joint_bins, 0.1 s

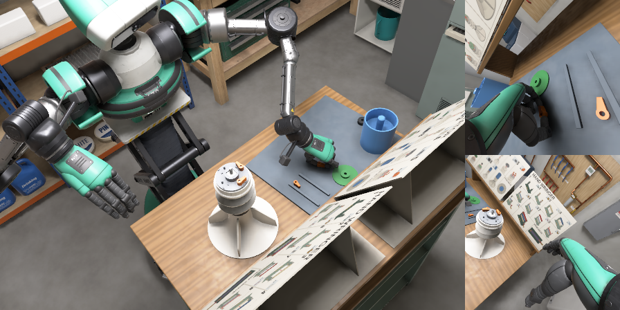R joints 104 63 -54 99 -90 98 -163, 472 -280 1275, 0 0 -100, 94 34 0, 96, tips 15 -12 123, 21 106 124, 4 106 125, -13 107 122, -28 104 102. L joints 93 53 -111 98 46 -74 84, 541 310 868, -11 19 -98, -88 -48 1, 11, tips 17 -28 106, 18 -65 108, 6 -43 69, -9 -40 61, -21 -39 55. Torso joints 283. Base. Camera 1040 -304 1964, -53 31 -79, 63 77 -12

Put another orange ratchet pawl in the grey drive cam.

128 128 128 128 128 128 128 255 128 128 128 128 128 128 128 128 128 128 128 128 128 128 128 129 128 128 129 129 127 127 0 128 128 128 128 128 128 128 128 128 128 128 128 128 128 128 128 128 128 128
